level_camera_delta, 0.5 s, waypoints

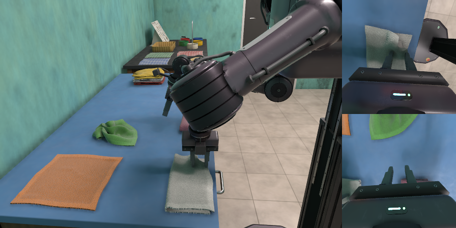R -39 420 975, -35 94 2, 6 1 100, 32. L 75 497 706, 1 99 17, 100 0 -7, 32. Base. Camera 1285, -2 41 91, 100 4 0

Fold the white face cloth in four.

R500500500 L499502500500500500490 B500500500
